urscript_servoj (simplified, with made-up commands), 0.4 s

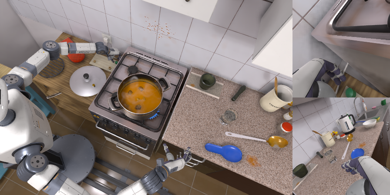R joints 45 54 -9 84 68 -59 60, 685 -435 402, 52 69 -50, 80 -60 0, 96, tips 15 -12 123, 21 106 124, 4 106 125, -13 107 122, -28 104 102. L joints 68 48 -86 55 69 -37 25, 703 444 57, 0 0 -100, -99 -14 0, 35, tips 15 -22 124, 24 -72 125, 7 -72 125, -10 -40 66, -21 -39 59. Torso joints 664. Base. Camera 427 -516 1326, 24 38 -89, 89 -46 5
right: servoj([0.7779, 0.9499, -0.1531, 1.4728, 1.1812, -1.0242, 1.0413])
right: rq_move(0)
right: set_thumb([0.015, -0.012, 0.123])
right: set_index([0.021, 0.106, 0.124])
right: set_middle([0.004, 0.106, 0.125])
right: set_ring([-0.013, 0.107, 0.122])
right: set_little([-0.028, 0.104, 0.102])
left: servoj([1.1886, 0.8371, -1.5019, 0.9625, 1.2072, -0.6404, 0.4423])
left: rq_move(161)
left: set_thumb([0.015, -0.022, 0.124])
left: set_index([0.024, -0.072, 0.125])
left: set_middle([0.007, -0.072, 0.125])
left: set_ring([-0.010, -0.040, 0.066])
left: set_little([-0.021, -0.039, 0.059])
set_torso([0.664])
set_base([0.000, 0.000, 0.0000])

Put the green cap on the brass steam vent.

left: servoj([1.1382, 0.7943, -1.4937, 0.8903, 1.2125, -0.5863, 0.4192])
left: set_index([0.024, -0.072, 0.126])
left: set_middle([0.006, -0.072, 0.125])
left: set_ring([-0.010, -0.040, 0.067])
set_base([0.000, 0.000, 0.0002])
